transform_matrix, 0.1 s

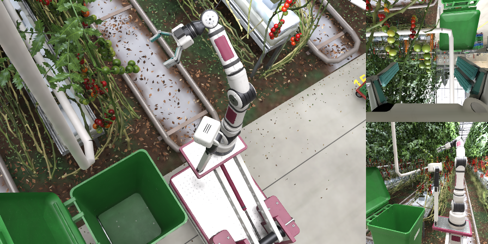R 639 248 1527, 8 90 -42, -100 9 2, 120. Camera -24 703 2789, 26 -28 -92, -54 -83 10
matrix: -0.053 -0.995 0.079 0.639 -0.418 0.094 0.904 0.248 -0.907 0.015 -0.421 1.527; gripper: 0.120

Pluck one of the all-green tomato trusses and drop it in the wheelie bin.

matrix: -0.040 -0.997 0.066 0.638 -0.404 0.076 0.911 0.251 -0.914 0.010 -0.406 1.529
